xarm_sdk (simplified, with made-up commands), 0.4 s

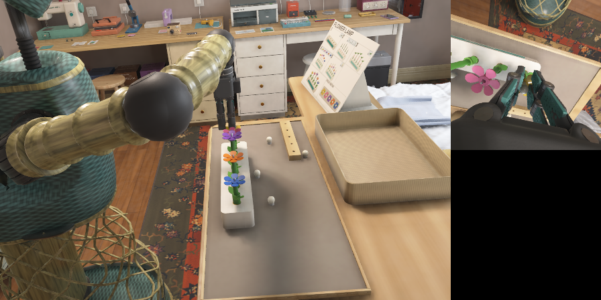R 573 -4 151, 0 0 -100, 0 100 0, 16. Base. Camera 615 -1110 673, -4 87 -49, 100 0 -9
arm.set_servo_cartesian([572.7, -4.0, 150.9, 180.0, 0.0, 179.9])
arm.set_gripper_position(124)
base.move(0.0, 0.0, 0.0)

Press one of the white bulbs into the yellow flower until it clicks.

arm.set_servo_cartesian([572.3, -4.3, 142.2, 180.0, 0.0, 179.9])
arm.set_gripper_position(0)
